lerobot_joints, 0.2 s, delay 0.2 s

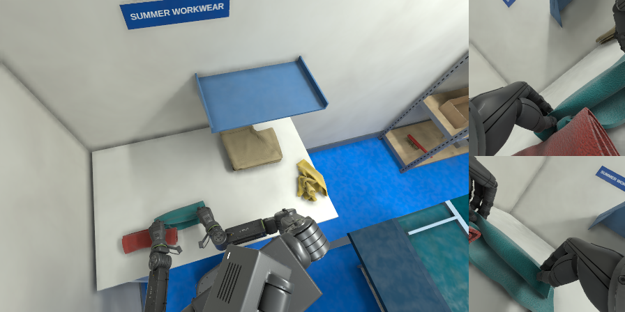R joints 14 22 -74 97 -52 -69 100, 433 -22 40, 54 7 -84, 84 -11 53, 2, tips 14 29 105, 15 43 106, 4 44 107, -11 39 102, -23 40 92. L joints -5 29 -30 99 -27 -16 56, 482 143 42, 49 -20 -85, -82 22 -53, 4, tips 13 -28 105, 16 -45 106, 2 -45 108, -11 -39 102, -23 -40 92. Torso joints 836. Base. Camera 122 59 1214, 36 -30 -88, -57 -82 6
{"right_j1.pos": 14.4, "right_j2.pos": 21.8, "right_j3.pos": -74.0, "right_j4.pos": 96.6, "right_j5.pos": -51.7, "right_j6.pos": -69.3, "right_j7.pos": 100.4, "right_grip.pos": 2, "right_thumb_x.pos": 13.9, "right_thumb_y.pos": 29.4, "right_thumb_z.pos": 105.5, "right_index_x.pos": 15.4, "right_index_y.pos": 43.2, "right_index_z.pos": 105.7, "right_middle_x.pos": 4.3, "right_middle_y.pos": 44.2, "right_middle_z.pos": 107.0, "right_ring_x.pos": -10.6, "right_ring_y.pos": 38.8, "right_ring_z.pos": 102.3, "right_little_x.pos": -23.5, "right_little_y.pos": 40.2, "right_little_z.pos": 91.6, "left_j1.pos": -4.9, "left_j2.pos": 29.1, "left_j3.pos": -30.2, "left_j4.pos": 98.5, "left_j5.pos": -26.6, "left_j6.pos": -16.0, "left_j7.pos": 56.0, "left_grip.pos": 5, "left_thumb_x.pos": 12.5, "left_thumb_y.pos": -28.5, "left_thumb_z.pos": 105.1, "left_index_x.pos": 16.3, "left_index_y.pos": -44.9, "left_index_z.pos": 106.2, "left_middle_x.pos": 2.4, "left_middle_y.pos": -44.6, "left_middle_z.pos": 107.5, "left_ring_x.pos": -10.8, "left_ring_y.pos": -39.2, "left_ring_z.pos": 102.4, "left_little_x.pos": -22.8, "left_little_y.pos": -39.7, "left_little_z.pos": 91.8, "t1.pos": 836.5, "forward.pos": 0.0, "left.pos": 0.0, "turn_left.pos": 0.0}

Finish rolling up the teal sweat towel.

{"right_j1.pos": 12.3, "right_j2.pos": 20.9, "right_j3.pos": -73.4, "right_j4.pos": 96.3, "right_j5.pos": -54.7, "right_j6.pos": -70.0, "right_j7.pos": 100.9, "right_grip.pos": 0, "right_thumb_x.pos": 14.9, "right_thumb_y.pos": 51.5, "right_thumb_z.pos": 96.9, "right_index_x.pos": 16.1, "right_index_y.pos": 31.6, "right_index_z.pos": 101.3, "right_middle_x.pos": 4.3, "right_middle_y.pos": 36.4, "right_middle_z.pos": 103.0, "right_ring_x.pos": -10.0, "right_ring_y.pos": 38.6, "right_ring_z.pos": 102.5, "right_little_x.pos": -23.4, "right_little_y.pos": 40.2, "right_little_z.pos": 91.7, "left_j1.pos": -5.1, "left_j2.pos": 29.0, "left_j3.pos": -30.0, "left_j4.pos": 98.5, "left_j5.pos": -26.7, "left_j6.pos": -15.9, "left_j7.pos": 56.0, "left_grip.pos": 0, "left_thumb_x.pos": 14.5, "left_thumb_y.pos": -50.5, "left_thumb_z.pos": 96.6, "left_index_x.pos": 16.3, "left_index_y.pos": -31.8, "left_index_z.pos": 101.0, "left_middle_x.pos": 3.8, "left_middle_y.pos": -34.4, "left_middle_z.pos": 102.0, "left_ring_x.pos": -10.5, "left_ring_y.pos": -37.9, "left_ring_z.pos": 101.8, "left_little_x.pos": -22.7, "left_little_y.pos": -39.6, "left_little_z.pos": 91.8, "t1.pos": 835.9, "forward.pos": -0.1, "left.pos": 0.0, "turn_left.pos": 0.0}
